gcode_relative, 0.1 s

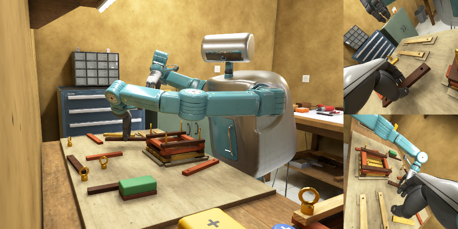R 447 -159 198, 0 0 -100, 69 73 0, 35, tips 15 22 124, 21 72 125, 4 72 125. L 598 -51 60, 0 0 -100, 31 95 0, 18, tips 15 -31 123, 21 -63 125, 4 -64 125. Base. Camera 788 960 338, -35 -92 -18, -93 36 1

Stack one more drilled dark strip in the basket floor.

T2 G91 G1 X-11.4 Y7.5 Z21.6 A0.0 B0.0 C-2.2 S2.7
